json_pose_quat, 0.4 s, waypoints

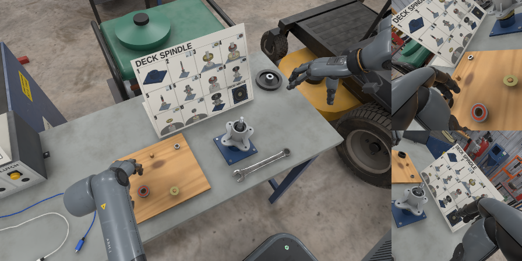R 475 -199 251, 2 0 -100, 94 35 2, 96, tips 17 -13 122, 29 106 123, 6 107 125, -18 107 121. L 611 358 91, -4 -3 -100, -68 73 1, 66, tips 17 -5 124, 27 -88 125, 6 -88 125, -13 -40 66. Base. Camera 282 351 822, 43 -30 -85, -59 -81 -1
{"right": {"position": [0.475, -0.199, 0.251], "rotation": [0.007, 0.572, 0.820, 0.005], "gripper": 0.096, "thumb": [0.017, -0.013, 0.122], "index": [0.029, 0.106, 0.123], "middle": [0.006, 0.107, 0.125], "ring": [-0.018, 0.107, 0.121]}, "left": {"position": [0.611, 0.358, 0.091], "rotation": [0.025, 0.367, -0.930, 0.004], "gripper": 0.066, "thumb": [0.017, -0.005, 0.124], "index": [0.027, -0.088, 0.125], "middle": [0.006, -0.088, 0.125], "ring": [-0.013, -0.040, 0.066]}, "base": [0.000, 0.000, 0.000]}

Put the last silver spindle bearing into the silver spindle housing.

{"right": {"position": [0.481, -0.199, 0.248], "rotation": [0.004, 0.572, 0.820, 0.003]}, "left": {"position": [0.616, 0.358, 0.087], "rotation": [0.028, 0.367, -0.930, 0.003], "thumb": [0.016, -0.006, 0.124], "middle": [0.006, -0.089, 0.125], "ring": [-0.013, -0.040, 0.067]}, "base": [0.001, 0.000, 0.000]}
